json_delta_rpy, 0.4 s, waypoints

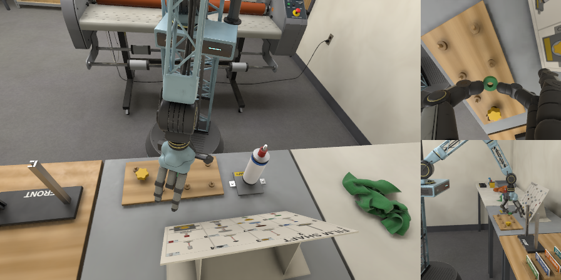R 708 110 73, 0 0 -100, 98 -18 0, 23, tips 0 -26 158, 30 105 172, 0 21 160, -30 96 175. Base. Camera 1073 194 701, -66 0 -75, -13 99 11

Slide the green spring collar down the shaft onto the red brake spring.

{"arm": {"position": {"x": -14.9, "y": 69.0, "z": 75.5}, "rotation": {"roll": -0.2, "pitch": 0.2, "yaw": 9.6}, "grip": 0.06, "thumb": {"thumb_x": 0.0, "thumb_y": 4.8, "thumb_z": -2.4}, "index": {"index_x": 0.0, "index_y": -7.4, "index_z": 3.3}, "middle": {"middle_x": 0.0, "middle_y": -9.0, "middle_z": -4.0}, "ring": {"ring_x": 0.0, "ring_y": -1.4, "ring_z": 0.9}}, "base": {"forward": 0.1, "left": 0.0, "turn_left": 0.0}}
